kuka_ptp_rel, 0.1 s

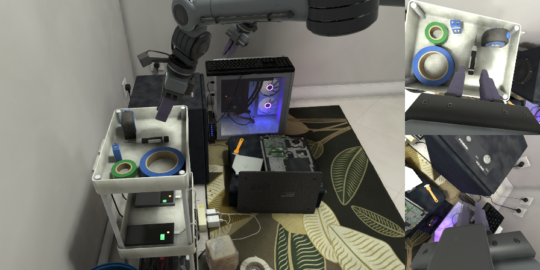R joints 35 34 -53 100 -55 -55 32, 530 -127 594, 48 11 -87, 86 -21 46, 14. L joints 72 78 -84 102 -61 -23 -48, 504 505 698, 39 17 -91, 40 -92 0, 32. Torso joints 201. Base. Camera 145 1084 1138, 31 -73 -61, -93 -37 -4

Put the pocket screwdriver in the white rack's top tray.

L: PTP_REL {A1 0.70, A2 2.07, A3 1.02, A4 4.01, A5 -1.69, A6 -0.78, A7 2.05}
